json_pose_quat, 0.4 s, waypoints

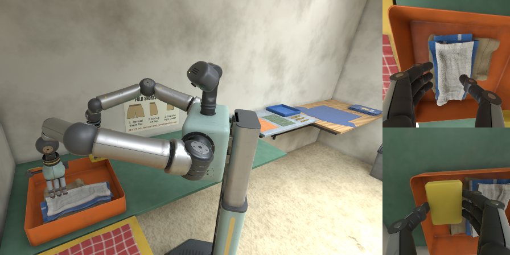R 664 -107 171, 0 1 -100, -68 74 1, 60, tips 0 -41 145, 23 37 146, 0 37 146, -23 37 146. L 672 193 166, 6 -7 -100, 64 -77 9, 53, tips 0 36 145, 23 -35 147, 0 -35 147, -23 -35 147. Base. Camera 20 823 830, 11 -90 -42, -99 -15 7
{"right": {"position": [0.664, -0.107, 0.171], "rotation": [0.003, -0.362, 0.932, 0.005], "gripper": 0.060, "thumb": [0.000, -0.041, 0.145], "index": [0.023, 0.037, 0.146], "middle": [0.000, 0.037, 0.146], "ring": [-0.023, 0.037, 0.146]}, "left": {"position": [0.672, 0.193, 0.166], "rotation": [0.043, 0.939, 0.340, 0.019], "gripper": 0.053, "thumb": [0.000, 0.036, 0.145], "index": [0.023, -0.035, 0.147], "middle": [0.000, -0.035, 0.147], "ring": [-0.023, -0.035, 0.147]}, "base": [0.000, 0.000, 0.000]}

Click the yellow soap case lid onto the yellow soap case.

{"right": {"position": [0.664, -0.106, 0.172], "gripper": 0.045, "thumb": [0.000, -0.014, 0.139], "index": [0.023, 0.024, 0.145], "middle": [0.000, 0.023, 0.143], "ring": [-0.023, 0.023, 0.144]}, "left": {"position": [0.671, 0.195, 0.166], "gripper": 0.054, "index": [0.023, -0.034, 0.147], "ring": [-0.023, -0.034, 0.147]}, "base": [0.012, -0.001, -0.001]}
